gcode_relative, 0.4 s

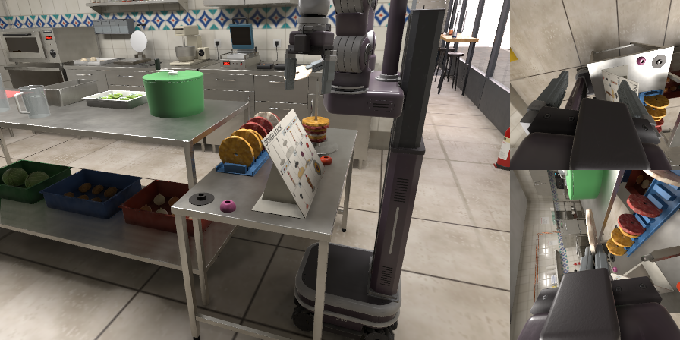R 287 -308 1095, 85 41 -32, -18 -34 -92, 8. L 125 477 1169, 2 10 -99, 93 -36 -1, 94. Base. Camera -49 1300 1328, 33 -85 -41, -94 -35 -3

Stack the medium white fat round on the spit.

T1 G91 G1 X-76.0 Y-50.5 Z-15.3 A15.3 B-6.3 C-7.0 S0.0
T2 G91 G1 X-1.2 Y-0.6 Z0.4
